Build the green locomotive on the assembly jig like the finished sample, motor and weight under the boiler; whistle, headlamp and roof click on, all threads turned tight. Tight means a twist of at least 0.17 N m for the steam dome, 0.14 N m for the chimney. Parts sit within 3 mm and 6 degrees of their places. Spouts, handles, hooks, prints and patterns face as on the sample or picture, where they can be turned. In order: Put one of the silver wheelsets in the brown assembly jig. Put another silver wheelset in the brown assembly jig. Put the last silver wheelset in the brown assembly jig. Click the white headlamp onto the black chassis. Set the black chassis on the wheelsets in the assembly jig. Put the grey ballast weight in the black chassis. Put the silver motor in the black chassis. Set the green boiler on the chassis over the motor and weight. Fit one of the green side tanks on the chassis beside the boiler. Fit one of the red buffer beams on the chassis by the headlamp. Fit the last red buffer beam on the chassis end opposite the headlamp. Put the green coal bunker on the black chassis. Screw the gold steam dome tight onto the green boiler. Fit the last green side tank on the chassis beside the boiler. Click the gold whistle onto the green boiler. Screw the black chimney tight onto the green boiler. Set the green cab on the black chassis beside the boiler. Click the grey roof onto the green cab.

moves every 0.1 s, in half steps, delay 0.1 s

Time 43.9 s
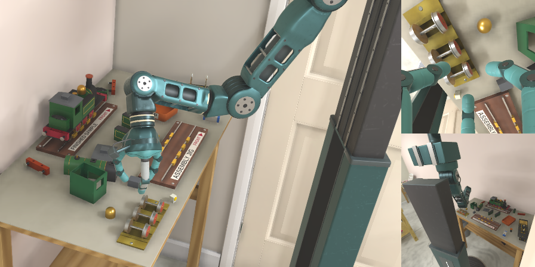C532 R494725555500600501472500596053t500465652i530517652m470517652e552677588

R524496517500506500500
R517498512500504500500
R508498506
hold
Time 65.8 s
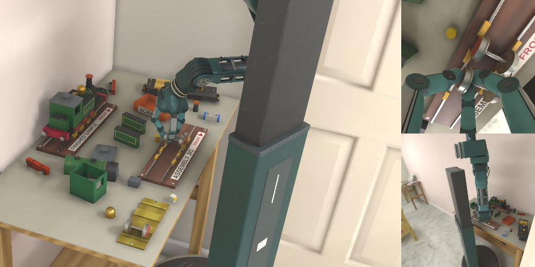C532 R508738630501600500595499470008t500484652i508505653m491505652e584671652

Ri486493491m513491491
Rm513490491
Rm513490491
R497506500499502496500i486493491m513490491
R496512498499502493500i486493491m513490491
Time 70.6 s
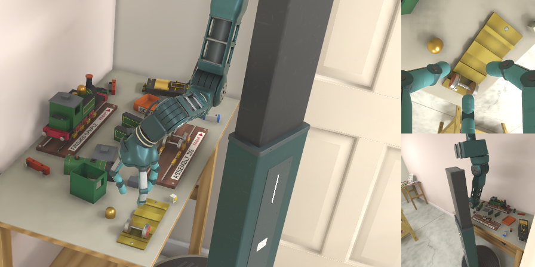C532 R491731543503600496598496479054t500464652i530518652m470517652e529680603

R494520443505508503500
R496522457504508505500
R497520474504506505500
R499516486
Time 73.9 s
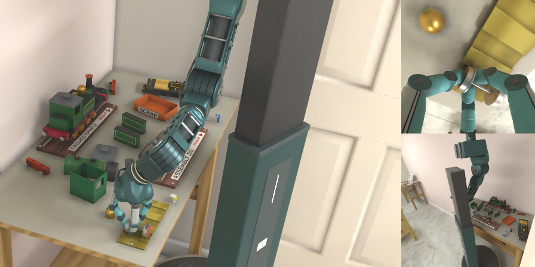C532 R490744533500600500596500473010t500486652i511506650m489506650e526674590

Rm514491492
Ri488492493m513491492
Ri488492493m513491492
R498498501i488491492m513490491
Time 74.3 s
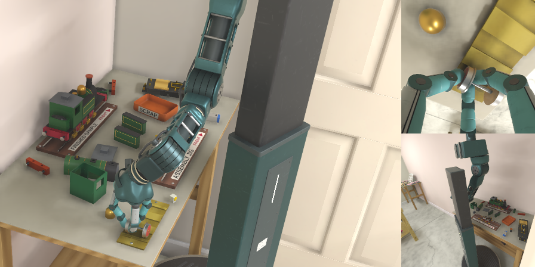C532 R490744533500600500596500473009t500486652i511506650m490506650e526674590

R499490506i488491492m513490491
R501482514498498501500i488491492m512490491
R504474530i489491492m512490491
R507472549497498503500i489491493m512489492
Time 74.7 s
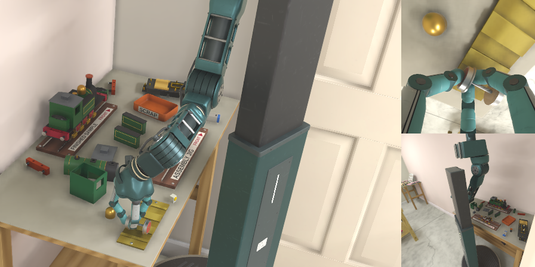C532 R491740537499600499597501474009t500486652i511506650m490506650e527677594

R509470570496498501500i489490493m512489492
R510472590496496501500i489490493m511489492
R512476606i489490493m511489492
R514482615497496500500t500517491i489490493m511488492
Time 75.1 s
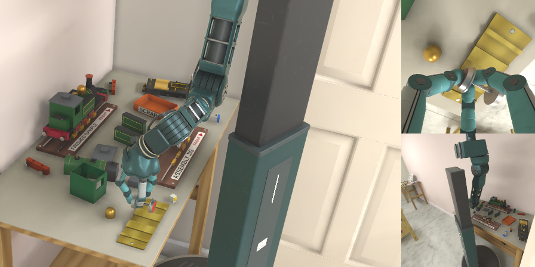C532 R493735553498600496597501476009t500486652i511506650m490506651e532684613

R516484617i490489493m511488492
R517486618498498501500i490489493m511488492
R517490618i490489493m511487492
R517492618i490489493m510487492
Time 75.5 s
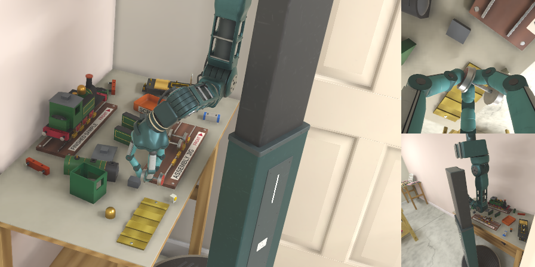C532 R496733578498600495597501477009t500486652i511506650m490506651e541686636

R518492617503500500500i490489493m510487492
R519494614504500502500i491489493m510487492
R518498607505502503500i491489493m510487492
R518502597507504502500i491489493m510487492
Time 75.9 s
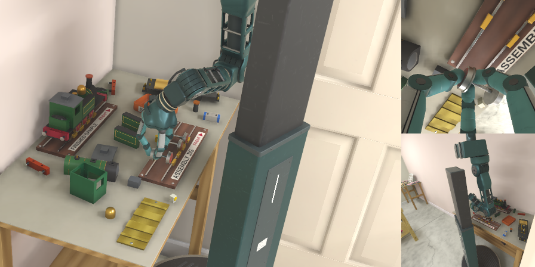C532 R500731601497600496597502477009t500486652i511506650m490506651e553681655

R517506584507504502500t500518490i491489493m509487492
R514510571507504502500i491489493m509487492
R510518554i492489493m509487492
R506526536i492488493m509486492
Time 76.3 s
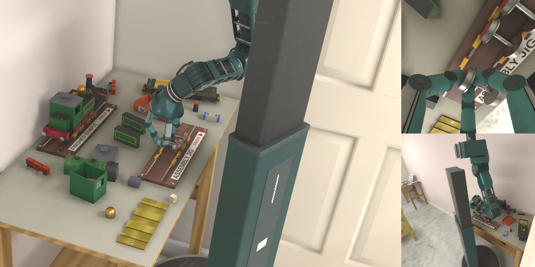C532 R503733616496600501597504475009t500486652i511506650m490506651e564676663

R505528519503500500500i492488493m509486492
R502524506i492488494m508486492
Ri492488494m508486492
R499504498i493488494m508486492
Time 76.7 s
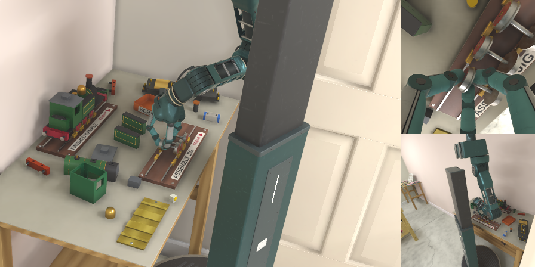C532 R504738619496600502597505475009t500486652i511506650m490506651e566675664

Ri493488494m508486493
Ri493488494m508486493
R500500500i493488494m508486493
R498506501i493488494m507486493
R497514500499500498500i493488494m507486493
R499516498i494488494m507486493
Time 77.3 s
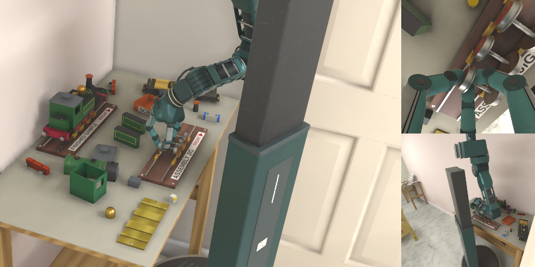C532 R504739619496600502597505475009t500486652i511506650m490506651e566675663

R499512498i494488494m507486493
R500508500i494488494m507486493
R500506500i494487494m507486493
Rt500519489i494487494m507486493
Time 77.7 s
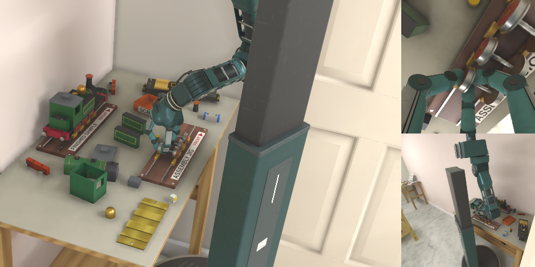C532 R504742619496600501597504475009t500486652i511506650m490506651e566676662

Ri494487494m507486493
Ri495487494m507486493
Ri495487494m507486493
Rt500514492i496490496m506490495
Rt500505498i499496499m502496499
Rt500499500i501500500m499500500
Rt500499500m499501500
R500500500t500499500i502501500m498501500
Rt500499499i502501500m498501500
Rt500495499i506503500m494503500
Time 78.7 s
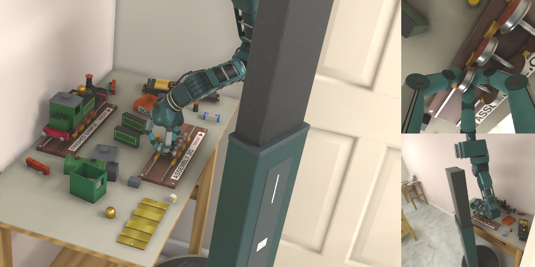C532 R504742619496600501597504475015t500482653i513508650m488507651e566675663

Rt500487500i513507502m487508501
Rt500484500i516509502m484509501
Ri511507501m488507501
Rt500495500
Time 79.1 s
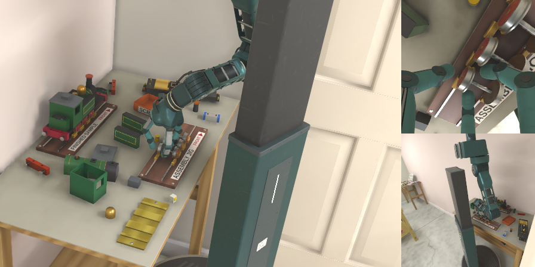C532 R504742619496600501597504475047t500467652i527516652m473516652e566675663

Ri502501500
hold
R500498500
hold
R500496500
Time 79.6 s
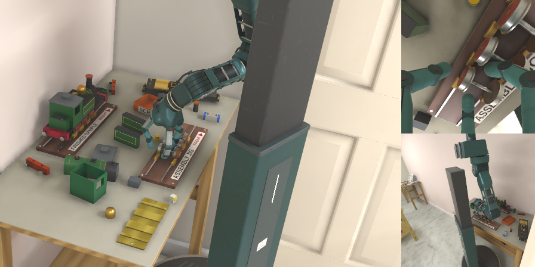C532 R504742619496600501597504475051t500466652i529517652m471517652e566675663

R500494500
R500486500
R500476500497502500500
R499470496490516500500
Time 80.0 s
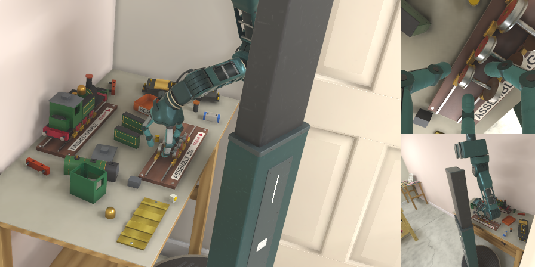C532 R504739619496600500597504474051t500466652i529517652m471517652e567675663

R498468488483532501500
R497470477472550500500
R497474468462564498500
R497476461457572494500
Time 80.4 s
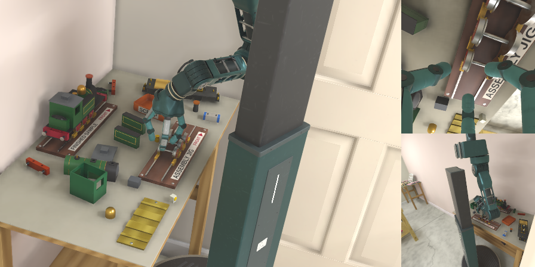C532 R503733614493598483583496444051t500466652i529517652m471517652e568675661

R498478457454576491500
R502482455454578488500
R504486455455578486500
R506492454456578482500
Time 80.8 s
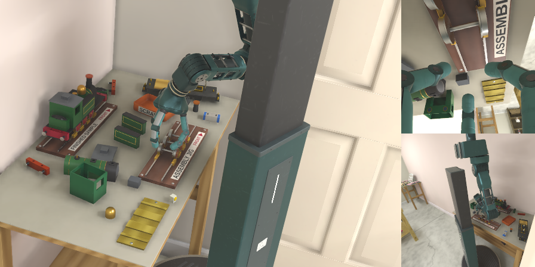C532 R503728604484589458541468415051t500466652i529517652m471517652e567676659

R509496451460580476500
R511500450463580471500
R513504450466578468500
R515508449471580464500
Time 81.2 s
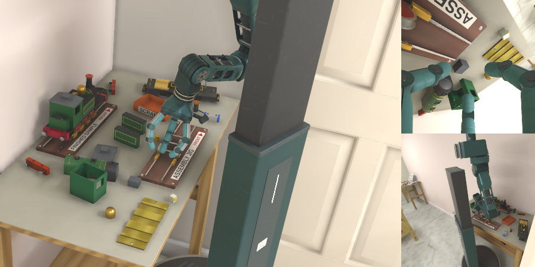C532 R505728594472580448484442420051t500466652i529517652m471517652e563678658

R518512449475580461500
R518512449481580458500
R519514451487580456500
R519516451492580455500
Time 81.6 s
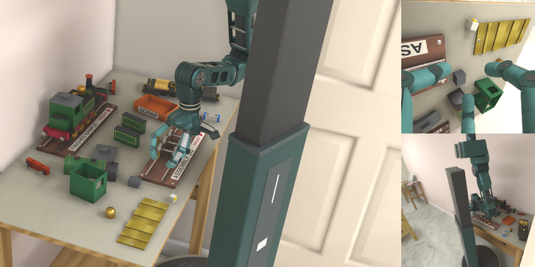C532 R509731584466583455430446454051t500466652i529517652m471517652e555681653

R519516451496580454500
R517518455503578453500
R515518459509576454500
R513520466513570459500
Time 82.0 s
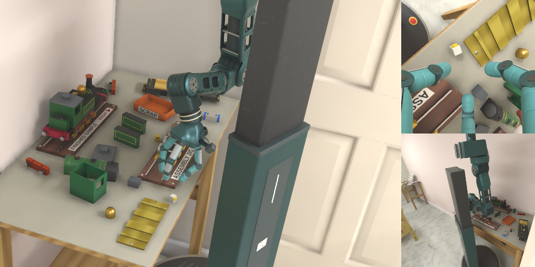C532 R513735575474593474404474502051t500466652i529517652m471517652e547685644

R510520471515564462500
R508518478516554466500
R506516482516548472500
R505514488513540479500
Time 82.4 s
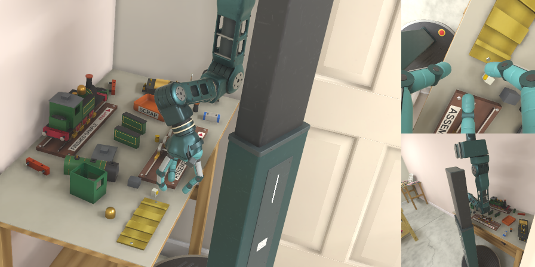C532 R515739570492600494410496543051t500466652i529517652m471517652e542686635

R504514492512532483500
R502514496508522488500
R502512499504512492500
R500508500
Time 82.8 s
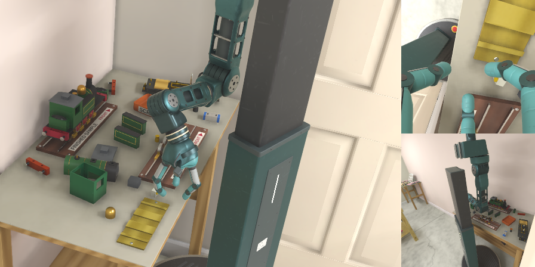C532 R516741569500600499416500554051t500466652i529517652m471517652e540686632

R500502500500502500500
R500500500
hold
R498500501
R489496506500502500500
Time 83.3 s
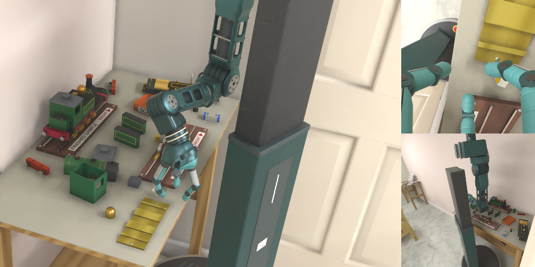C532 R516742569500600500417500555051t500466652i529517652m471517652e540686632

R476490512502506499500
R462484521502508499500
R453482525501512502500
R450484531501514502500
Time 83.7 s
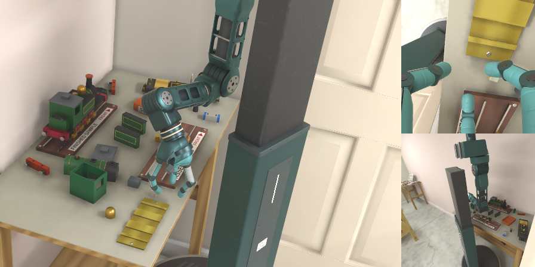C532 R510739572500600500419500559051t500466652i529517652m471517652e539686632

R451488532501514502500
R457494530500512500500
R466500525500512500500
R475504520500510500500
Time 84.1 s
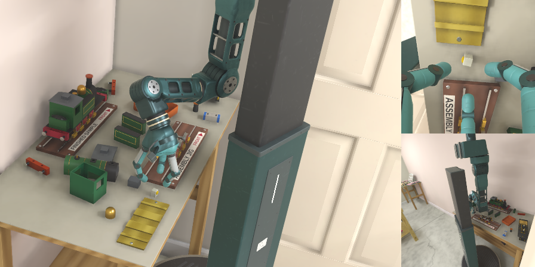C532 R501738578500600500425500566051t500466652i529517652m471517652e538686631

R483504514500508500500
R492502509
hold
R500500500
